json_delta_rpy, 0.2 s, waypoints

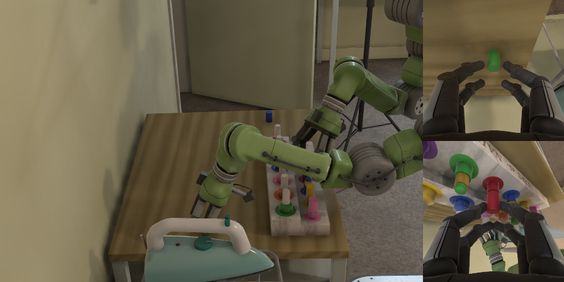R 383 45 92, 48 41 -78, -65 76 0, 16, tips 18 -16 147, 18 16 147, -18 6 143, -18 -8 143. L 650 214 40, 42 -5 -90, 13 99 0, 29, tips 19 23 147, 18 -23 147, -18 -23 146, -18 23 146. Base. Camera 530 1343 946, 6 -85 -52, -100 -4 -5

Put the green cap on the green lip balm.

{"right": {"position": {"x": -0.3, "y": 0.3, "z": -1.3}, "rotation": {"roll": -0.1, "pitch": 0.1, "yaw": 0.0}, "grip": 0.01, "thumb": {"thumb_x": 0.0, "thumb_y": 11.0, "thumb_z": -4.0}, "index": {"index_x": 0.0, "index_y": -15.0, "index_z": -6.0}, "middle": {"middle_x": 0.0, "middle_y": -3.0, "middle_z": -1.0}, "ring": {"ring_x": 0.0, "ring_y": 2.4, "ring_z": -0.9}}, "left": {"position": {"x": 0.2, "y": 0.6, "z": -0.1}, "rotation": {"roll": -0.3, "pitch": 0.3, "yaw": -0.1}, "thumb": {"thumb_x": 0.0, "thumb_y": -0.1, "thumb_z": 0.0}, "index": {"index_x": 0.0, "index_y": -0.3, "index_z": -0.1}, "middle": {"middle_x": 0.0, "middle_y": 0.2, "middle_z": 0.8}, "ring": {"ring_x": 0.0, "ring_y": 0.1, "ring_z": -0.1}}, "base": {"forward": -0.1, "left": 0.1, "turn_left": 0.0}}
